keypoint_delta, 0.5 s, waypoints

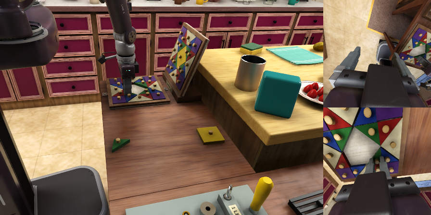R -116 466 817, 1 100 -1, 28 -1 -96, 18. L -174 306 1135, 1 100 0, 42 0 -91, 94. Base. Camera 502, 3 55 83, 100 -5 0

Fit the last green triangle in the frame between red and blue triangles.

R500475494500499499500499499 L500500500 B500500500
